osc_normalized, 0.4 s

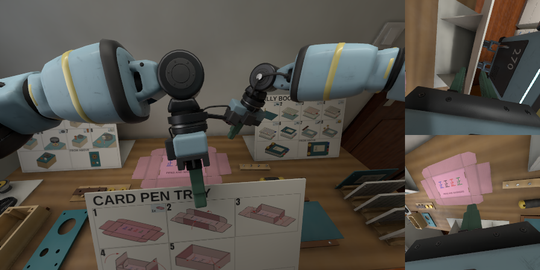R 588 -129 974, 0 34 -94, 1 -94 -34, 0. L 346 -6 1031, -50 -11 -86, -87 -2 50, 33. Base. Camera 213 -5 1281, 78 -4 -63, -5 -100 0

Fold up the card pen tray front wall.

[0.062, 0.237, -0.314, 0.049, 0.001, -0.005, 1.00, 0.211, 0.059, 0.204, 0.017, -0.037, -0.005, 0.48, 0.000, 0.000, 0.000]
